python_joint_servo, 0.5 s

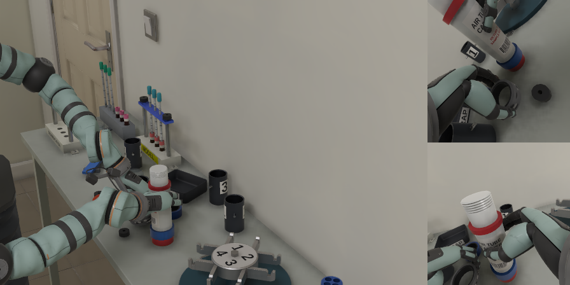R joints 8 12 -24 94 34 -34 67, 478 -38 937, 23 84 -50, 96 -27 0, 41, tips 12 13 104, 17 67 105, 4 67 105. L joints 53 34 -85 89 38 -50 74, 449 54 855, -1 0 -100, -86 51 1, 51, tips 13 -9 105, 18 -72 105, 3 -72 105. Torso joints 385. Base. Camera 131 -1403 1712, 31 86 -41, 94 -34 -2
right.servo_j([0.145, 0.211, -0.422, 1.644, 0.601, -0.596, 1.169])
right.gripper.move(0.041)
right.move_thumb(0.012, 0.013, 0.104)
right.move_index(0.017, 0.067, 0.105)
right.move_middle(0.004, 0.067, 0.105)
left.servo_j([0.921, 0.599, -1.476, 1.555, 0.662, -0.876, 1.297])
left.gripper.move(0.051)
left.move_thumb(0.013, -0.009, 0.105)
left.move_index(0.018, -0.072, 0.105)
left.move_middle(0.003, -0.072, 0.105)
torso.move(0.385)
base.move(0.000, 0.000, 0.000)

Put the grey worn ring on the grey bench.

right.servo_j([0.146, 0.212, -0.425, 1.634, 0.601, -0.591, 1.165])
right.gripper.move(0.026)
right.move_thumb(0.013, 0.055, 0.087)
right.move_index(0.017, 0.038, 0.097)
right.move_middle(0.004, 0.051, 0.101)
left.servo_j([0.902, 0.572, -1.497, 1.492, 0.612, -0.807, 1.272])
left.gripper.move(0.045)
left.move_thumb(0.013, -0.008, 0.105)
left.move_index(0.018, -0.073, 0.105)
left.move_middle(0.003, -0.073, 0.105)
